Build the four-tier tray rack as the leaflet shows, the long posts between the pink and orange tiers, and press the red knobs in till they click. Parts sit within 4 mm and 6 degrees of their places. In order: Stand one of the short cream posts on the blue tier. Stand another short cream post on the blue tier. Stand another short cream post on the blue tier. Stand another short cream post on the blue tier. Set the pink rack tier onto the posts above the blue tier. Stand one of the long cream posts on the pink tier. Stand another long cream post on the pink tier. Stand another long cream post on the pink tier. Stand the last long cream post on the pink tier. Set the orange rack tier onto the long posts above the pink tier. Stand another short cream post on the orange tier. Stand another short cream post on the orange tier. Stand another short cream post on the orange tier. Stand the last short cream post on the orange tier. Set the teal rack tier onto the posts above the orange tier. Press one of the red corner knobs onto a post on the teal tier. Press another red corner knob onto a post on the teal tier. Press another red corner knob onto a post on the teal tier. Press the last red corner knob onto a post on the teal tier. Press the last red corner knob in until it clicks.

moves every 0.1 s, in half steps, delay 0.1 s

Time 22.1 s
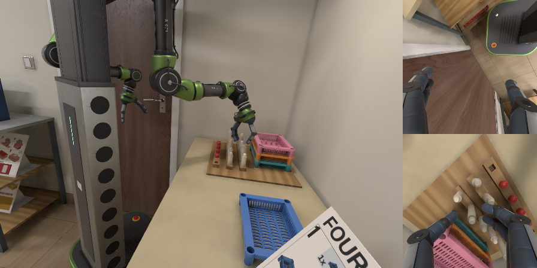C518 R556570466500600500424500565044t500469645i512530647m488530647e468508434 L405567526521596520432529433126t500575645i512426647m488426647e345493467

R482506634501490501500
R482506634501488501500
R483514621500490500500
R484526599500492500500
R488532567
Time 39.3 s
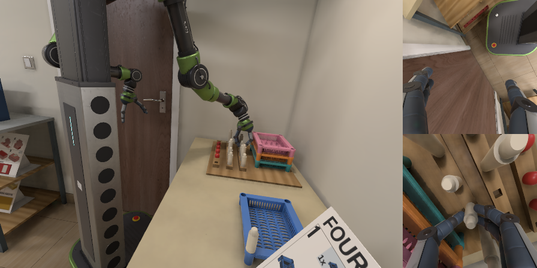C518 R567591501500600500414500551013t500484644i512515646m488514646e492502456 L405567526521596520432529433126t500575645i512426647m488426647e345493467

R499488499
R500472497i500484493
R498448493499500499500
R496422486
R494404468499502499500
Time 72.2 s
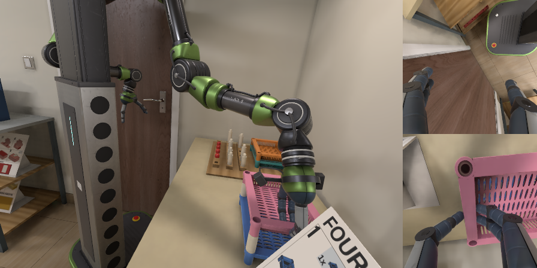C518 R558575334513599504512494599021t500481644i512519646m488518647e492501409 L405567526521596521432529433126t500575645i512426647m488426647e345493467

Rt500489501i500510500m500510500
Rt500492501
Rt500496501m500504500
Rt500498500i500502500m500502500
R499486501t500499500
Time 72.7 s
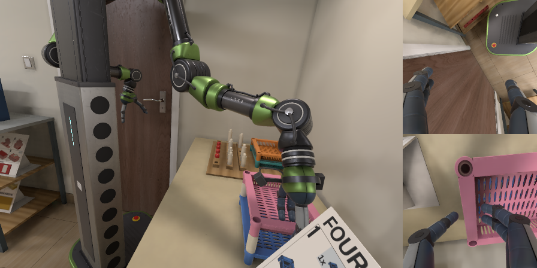C518 R558575334513599504512494599041t500470645i512529646m488529647e492501409 L405567526521596521432529433126t500575645i512426647m488426647e345493467

R499464501499500501500
R500452524499496501500
R503458562499488501500
R507472600499480501500
R508484623497476503500
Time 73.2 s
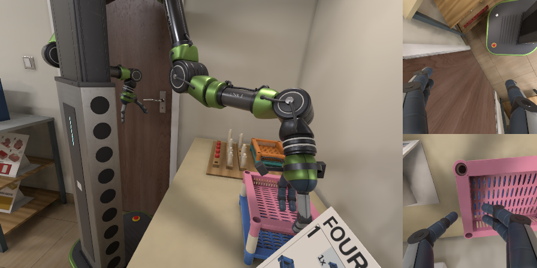C518 R558569338512599504510495599043t500469645i512529646m488530647e490503412 L405567526521596521432529433126t500575645i512426647m488426647e345493467

R506490634497474503500
R505496639497472503500
R503496637497472503500
R502496636497472503500
R500496637500474503500
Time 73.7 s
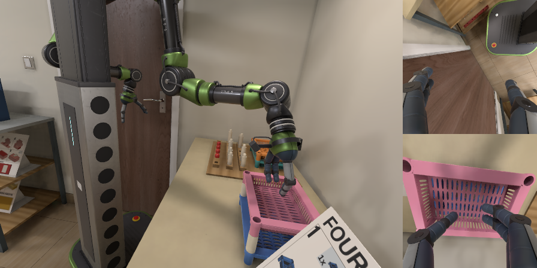C518 R560567366509600503491498600043t500469645i512529646m488530647e479507426 L405567526521596521432529433126t500575645i512426647m488426647e345493467

R500496637500472503500
R500496637500472503500
R500498637497472503500
R500498637499474501500
R502498639500472503500
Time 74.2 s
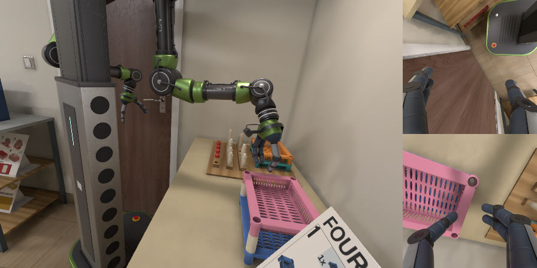C518 R560566396506600502471500596043t500469645i512529646m488530647e468508433 L405567526521596521432529433126t500575645i512426647m488426647e345493467

R502498639500472503500
R503498637499472504500
R503498637499472504500
R503500637500472503500
R503500637500472503500
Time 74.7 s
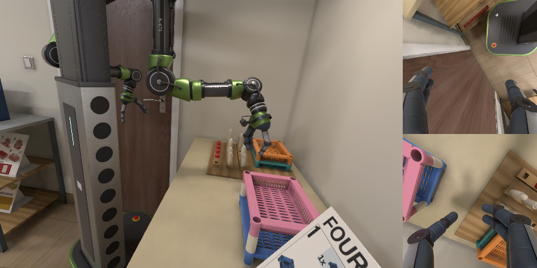C518 R561566425504600501451501587043t500469645i512529646m488530647e464508433 L405567526521596521432529433126t500575645i512426647m488426647e345493467

R505500639500474503500
R506500637499474504500
R508502638499474504500
R507510627500474503500
R506522604500478503500
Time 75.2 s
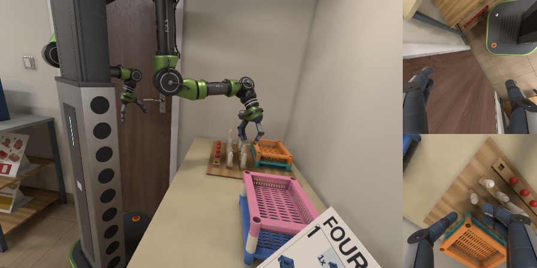C518 R562566455501600499435501576043t500469645i512529646m488530647e470508435 L405567526521596521432529433126t500575645i512426647m488426647e345493467

R505530572501484501500
R502528540
R499520516
hold
R499504499500500500500
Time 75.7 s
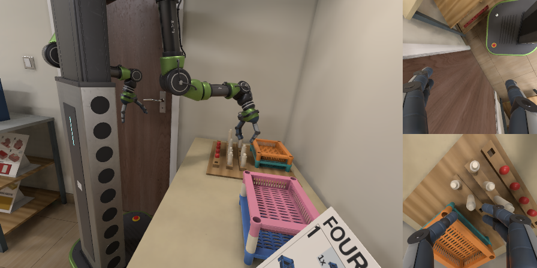C518 R562571470500600499427500568043t500469645i512529646m488530647e476508439 L405567526521596520432529433126t500575645i512426647m488426647e345493467

hold
hold
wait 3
R500498497
hold
hold
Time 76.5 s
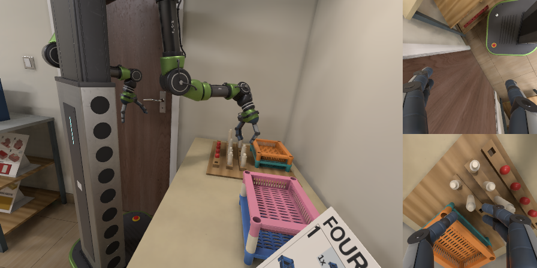C518 R563572470500600499427500568043t500469645i512529646m488530647e476508439 L405567526521596520432529433126t500575645i512426647m488426647e345493467

hold
R499518499t500504500i500496500m500496500
R499536499i500498500m500497500
R500556497501500499500t500512497i500491498m500491498
R501564499t500502500i500498500m500498500
R500554497t500509497i500492498m500492498
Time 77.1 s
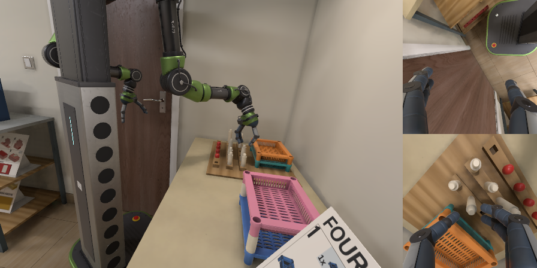C518 R563577470500600499427500568034t500474645i512526646m488526646e476508439 L405567526521596520432529433126t500575645i512426647m488426647e345493467

R499538499t500496502i500501501m500502501
Ri500502501m500502501
Rt500495502
hold
R499500499
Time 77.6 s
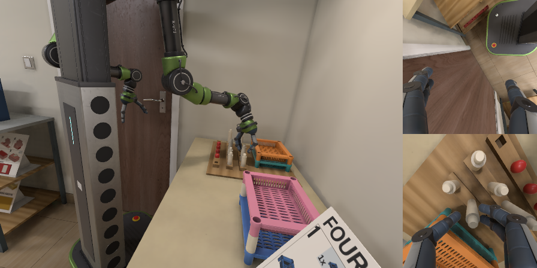C518 R563585470500600500427500568033t500474646i512525646m488525647e478508440 L405567526521596520432529433126t500575645i512426647m488426647e345493467

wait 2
Rt500509500i500492500m500491500
Rt500512500i500488500m500488500
Rt500512500i500488500m500487500
Rt500506500i500495500m500494500
Rt500504498i500498499m500497498
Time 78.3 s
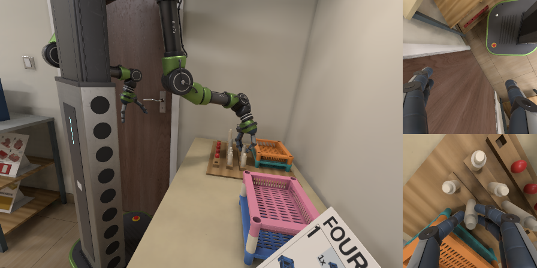C518 R563585470500600500427500568015t500484646i512516647m488516648e478508440 L405567526521596520432529433126t500575645i512426647m488426647e345493467

Rt500512494i500492496m500491495
Rt500519491i500486494m500485494
Rt500520490i500484493m500484493
R500488500m500483493
R500470500501502501500
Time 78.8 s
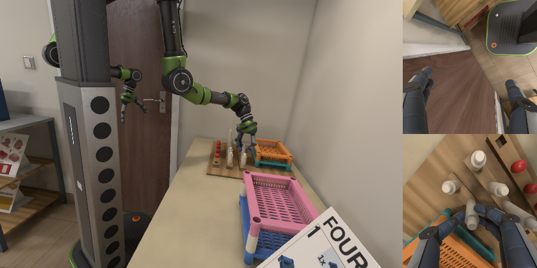C518 R563585470500600500427500568012t500486644i512515646m488515646e478508440 L405567526521596520432529433126t500575645i512426647m488426647e345493467

R507446493
R517424478500506500500
R531414453500508500500
R541412427500510500500
R544422403500510500500
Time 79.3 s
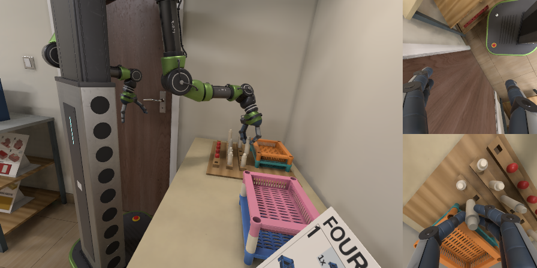C518 R567572465500600501430500571012t500486644i512515646m488515646e477508439 L405567526521596520432529433126t500575645i512426647m488426647e345493467

R539432387500512500500
R530444377499512501500
R524454371497512500500
R517460367499510499500
R514466365499510499500
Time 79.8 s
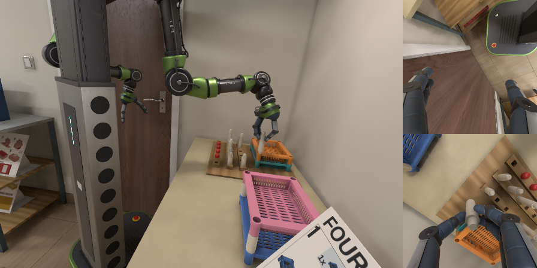C518 R575558437500600501436499577012t500486644i512515646m488515646e479508436 L405567526521596520432529433126t500575645i512426647m488426647e345493467

R507470364499512499500
R505474362499512499500
R502478362499512501500
R501480361497510500500
R498482361499510499500
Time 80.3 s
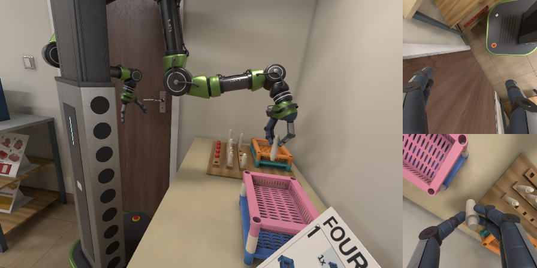C518 R576553410499600501442499582012t500486644i512515646m488515646e481507433 L405567526521596520432529433126t500575645i512426647m488426647e345493467

R495484361499512499500
R495486361499512499500
R498486361497512500500
R498488361497510500500t500517492m500482492
R498488361500510500500
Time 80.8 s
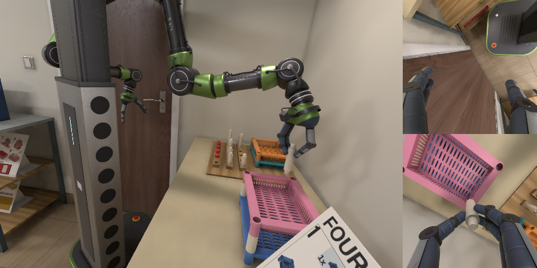C518 R576550380500600501450499586012t500486644i512515646m488515646e487506426 L405567526521596520432529433126t500575645i512426647m488426647e345493467

R498488361500512500500
R498488361499512499500
R500490363497512500500
R501490361497510500500
R502498372499510499500
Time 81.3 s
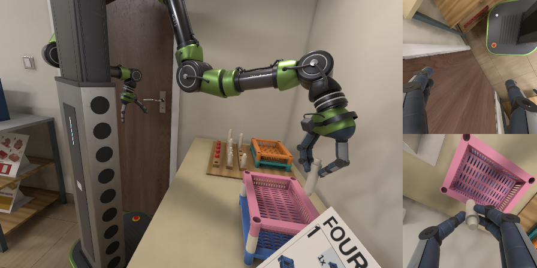C518 R576548350500600501457499590012t500486644i512515646m488515646e496502414 L405567526521596520432529433126t500575645i512426647m488426647e345493467

R503510392499508499500
R502522426499506499500
R501524460
R499518486
hold
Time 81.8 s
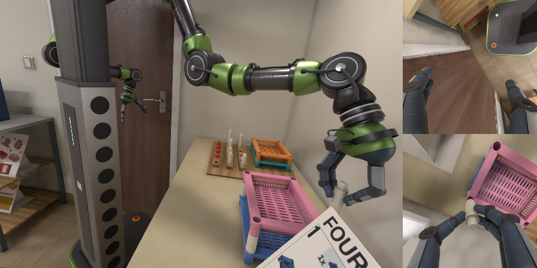C518 R577552331500600501461499592012t500486644i512515646m488515646e504495403 L405567526521596521432529433126t500575645i512426647m488426647e345493467

R499502501
hold
hold
hold
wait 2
R499498504
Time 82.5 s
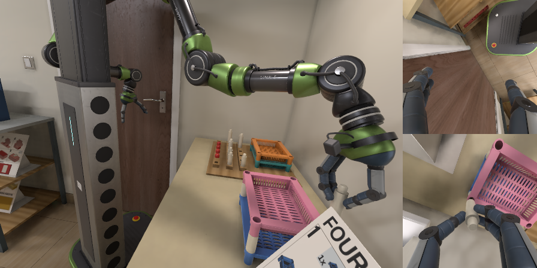C518 R577553331500600500461500592012t500486644i512515646m488515646e504495402 L405567526521596521432529433126t500575645i512426647m488426647e345493467

R497498506
hold
hold
hold
R497504500503500500500
R497510500504502498500
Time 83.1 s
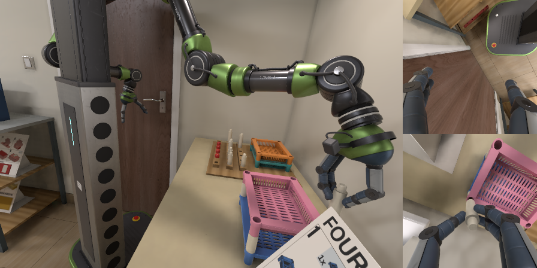C518 R577553331500600500461500592012t500486644i512515646m488515646e504495403 L405567526521596521432529433126t500575645i512426647m488426647e345493467

R497514500504502498500
R497518500
R497522500503500500500
R497522500
R499522501
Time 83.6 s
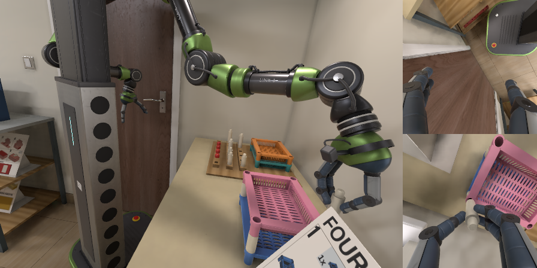C518 R577556331501600503462498592012t500486644i512515646m488515646e504495402 L405567526521596521432529433126t500575645i512426647m488426647e345493467

R499518501
R499512501
hold
hold
Rt500516493i500484493
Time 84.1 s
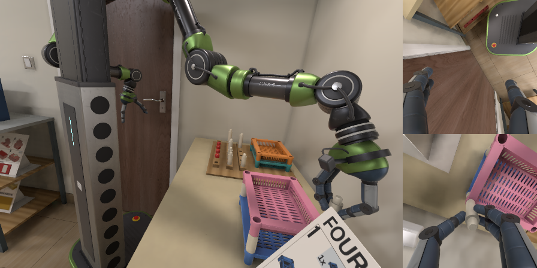C518 R577560331501600503462497592012t500486644i512515646m488515646e504494401 L405567526521596521432529433126t500575645i512426647m488426647e345493467

hold
hold
Rt500509497i500492497m500491497
Rt500501500i500500501m500500501
Rt500499500i500502500m500502500
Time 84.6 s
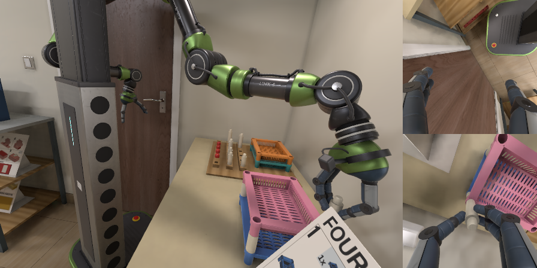C518 R577560331501600503462497592012t500486645i512515646m488515646e505494401 L405567526521596521432529433126t500575645i512426647m488426647e345493467

Rt500497500i500503500m500502500
Rt500496499i500503499m500503499
Rt500491500i500508500m500508500
Rt500486501i500513501m500512500
Rt500489501i500510501
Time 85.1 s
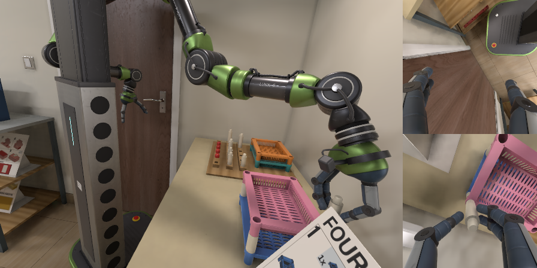C518 R577560331501600504462497592031t500476645i512524646m488524647e504494401 L405567526521596521432529433126t500575645i512426647m488426647e345493467

hold
Rt500497500
hold
hold
R499486501
R499462501
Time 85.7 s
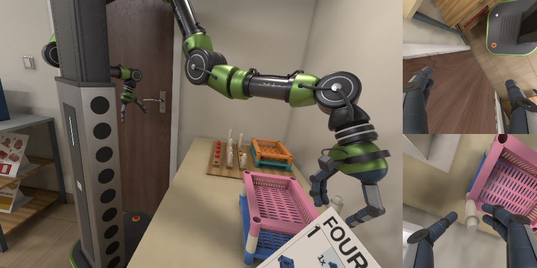C518 R577560331501600504462497592044t500469645i512529647m488530647e504494401 L405567526521596521432529433126t500575645i512426647m488426647e345493467

R496438510
R493422523500496500500
R486432552500494500500
R479458586500490500500
R474486613499486501500
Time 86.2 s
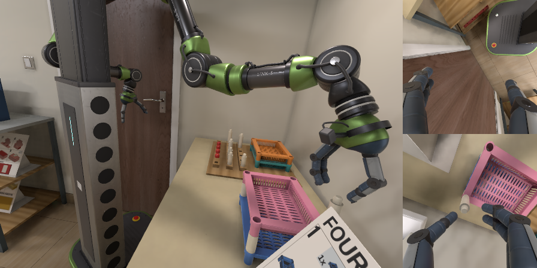C518 R576547336501600503460498592044t500469645i512529647m488530647e502497404 L405567526521596521432529433126t500575645i512426647m488426647e345493467

R472502628499484501500
R472510630500484500500
R473514632500484500500
R473516632500486500500
R475516630500486500500
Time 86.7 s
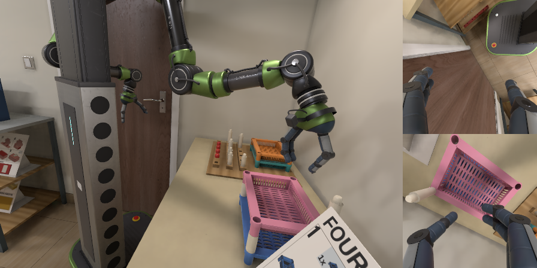C518 R570548364500600502450499586044t500469645i512529647m488530647e489505420 L405567526521596521432529433126t500575645i512426647m488426647e345493467

R475518630500484500500
R475518630501484501500
R475518630501484501500
R475518630500484500500
R476520632501484499500
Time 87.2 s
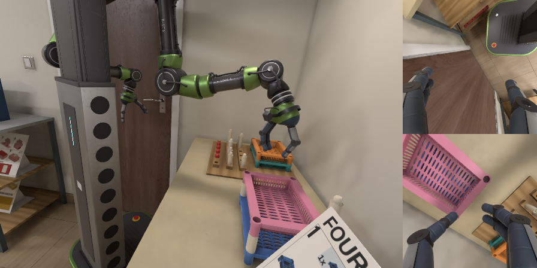C518 R565552392500600501440499580044t500469645i512529647m488530647e475508431 L405567526521596521432529433126t500575645i512426647m488426647e345493467

R476520632501484499500
R476520629500486500500
R476520629500486500500
R477520630501484501500
R477518630503484500500
